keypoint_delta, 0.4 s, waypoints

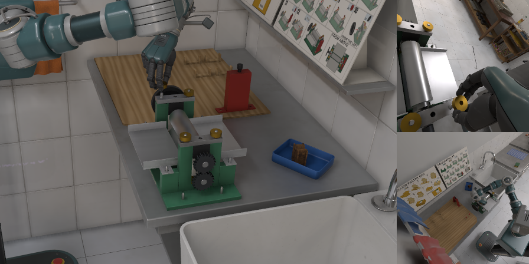R -63 681 1403, -1 100 0, -46 0 -89, 22, tips 14 28 124, 24 65 125, 6 64 125, -10 43 56, -22 42 51. Base. Camera 1739, 3 51 86, 100 -6 0

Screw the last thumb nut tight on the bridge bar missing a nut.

R499503500495501486509501513t501515496i499493498m500491497r500500500l500500500 B500500500
